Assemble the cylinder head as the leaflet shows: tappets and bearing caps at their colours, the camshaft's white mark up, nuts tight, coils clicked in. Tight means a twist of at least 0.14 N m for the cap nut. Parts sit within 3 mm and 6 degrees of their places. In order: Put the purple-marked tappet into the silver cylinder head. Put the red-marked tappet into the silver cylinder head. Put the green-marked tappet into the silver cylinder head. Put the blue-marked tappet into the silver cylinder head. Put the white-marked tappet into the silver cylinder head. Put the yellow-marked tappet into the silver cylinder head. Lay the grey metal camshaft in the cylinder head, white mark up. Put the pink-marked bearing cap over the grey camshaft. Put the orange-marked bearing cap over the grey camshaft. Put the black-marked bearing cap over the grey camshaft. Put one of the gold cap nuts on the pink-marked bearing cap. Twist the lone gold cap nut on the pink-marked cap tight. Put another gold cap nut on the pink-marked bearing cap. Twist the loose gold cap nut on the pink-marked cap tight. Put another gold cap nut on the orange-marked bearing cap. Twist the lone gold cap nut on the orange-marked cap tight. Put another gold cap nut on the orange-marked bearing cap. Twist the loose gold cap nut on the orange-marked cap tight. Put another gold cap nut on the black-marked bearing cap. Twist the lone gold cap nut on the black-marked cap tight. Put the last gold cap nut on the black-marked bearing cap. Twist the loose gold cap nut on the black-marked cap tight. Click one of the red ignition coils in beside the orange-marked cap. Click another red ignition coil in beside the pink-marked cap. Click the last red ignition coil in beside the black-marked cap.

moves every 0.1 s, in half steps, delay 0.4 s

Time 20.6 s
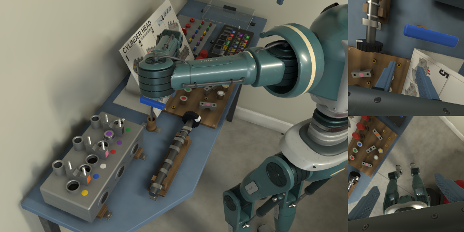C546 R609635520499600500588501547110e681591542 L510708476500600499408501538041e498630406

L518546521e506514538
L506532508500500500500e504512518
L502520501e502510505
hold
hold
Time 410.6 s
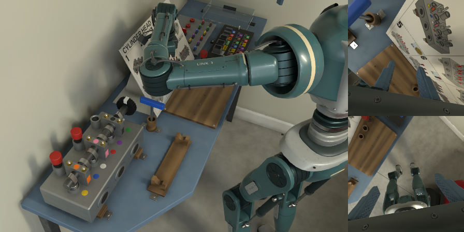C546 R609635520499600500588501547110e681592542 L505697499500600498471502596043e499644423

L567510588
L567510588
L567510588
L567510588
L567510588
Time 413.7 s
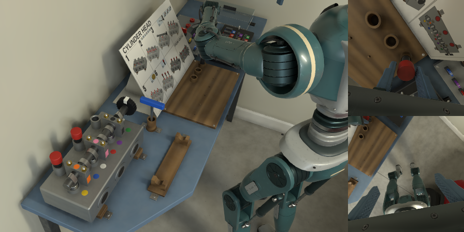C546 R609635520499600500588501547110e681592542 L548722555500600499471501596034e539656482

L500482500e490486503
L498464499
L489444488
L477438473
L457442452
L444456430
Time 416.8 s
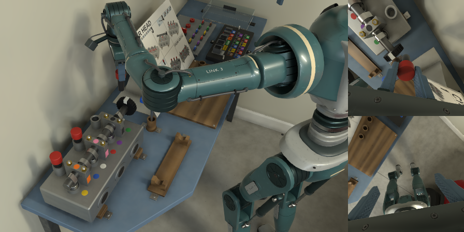C546 R609635520499600499588501547110e681592542 L468680459501600499471501596030e501629393

L473510468
L486504485
hold
hold
hold
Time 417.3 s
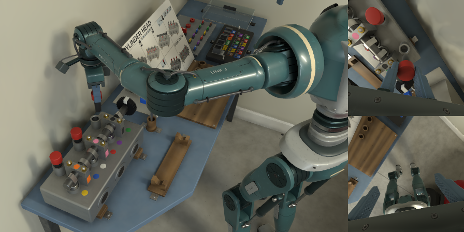C546 R609635520499600500588501547110e681592542 L453685441501600499471501596030e504626387

hold
L500512500
L500526500
L501528498
L501524498
L502522501
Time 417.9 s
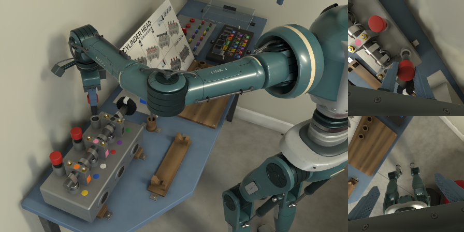C546 R609635520499600500588501547110e681592542 L451686439501600499471501596030e504626387

L502524501
L500526500
L500526500
L500526500
L500528500
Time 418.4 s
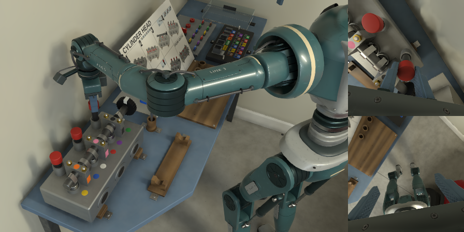C546 R609635520499600500588501547110e681592542 L451693439501600499471501596030e504626387

L500528500
L500528500
L500536500
L500544500
L500546500
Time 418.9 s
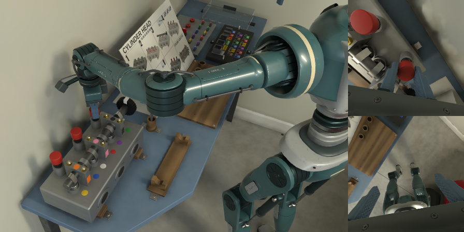C546 R609635520499600500588501547110e681592542 L451700439501600499471501596030e503628388

hold
hold
L502530501
L502518501
L502506501
L503496499
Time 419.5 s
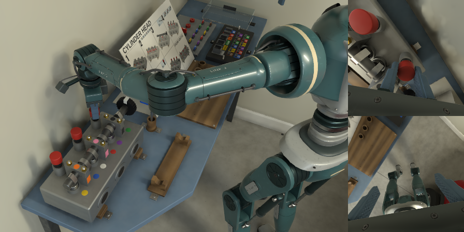C546 R610635520499600500588501547110e681592543 L451700439500600500470500595030e503628388

L503492499
hold
hold
L502492501498500499513
hold
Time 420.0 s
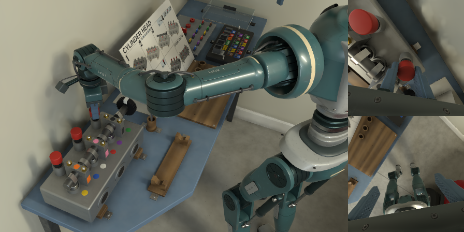C546 R609635520500600499588501547110e681592542 L451700439500600500471501596030e503628388

hold
hold
hold
hold
hold
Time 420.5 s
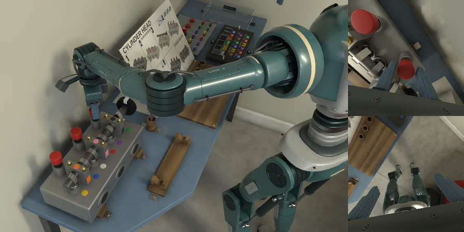C546 R609635520499600500588501547110e681592542 L452699439500600499471501596043e503627388

L500488500
L501474498501502498527
L507456492500506500500
L517444482500510500500
L533438467500520500500
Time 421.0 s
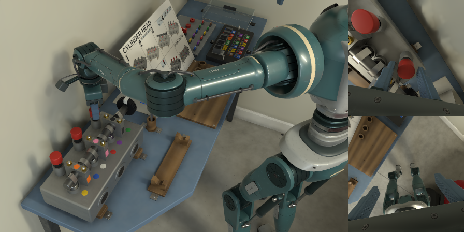C546 R609635520499600500588501547110e681592542 L452699439501600499471502596043e503628388

L545440456500528500500e534460444
L551440450500532500500e542462440
L551442450501530498500
L545448454499528497500
L538454462501524498500
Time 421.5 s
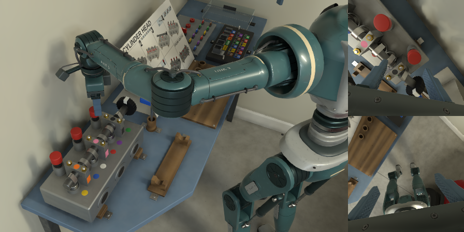C546 R609635520500600499588501547110e681592542 L456685434501600499482501598070e506622382

L526466473500518500500
L517478481500512500500
L509492492
L503498499
hold
